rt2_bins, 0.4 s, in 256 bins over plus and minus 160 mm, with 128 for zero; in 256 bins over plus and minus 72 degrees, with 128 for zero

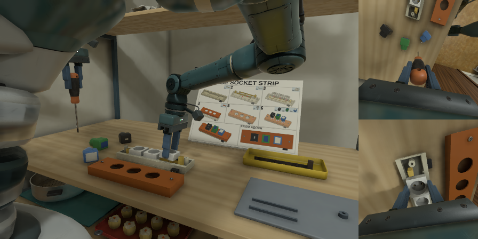R 478 -55 46, -6 11 -99, -98 20 8, 45. L 478 281 245, 0 -2 -100, -99 15 0, 33. Base. Camera -140 -244 281, 95 25 -20, 25 -97 1

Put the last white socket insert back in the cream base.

0 130 127 124 128 125 128 174 128 128 128 128 128 128 255 128 128 128
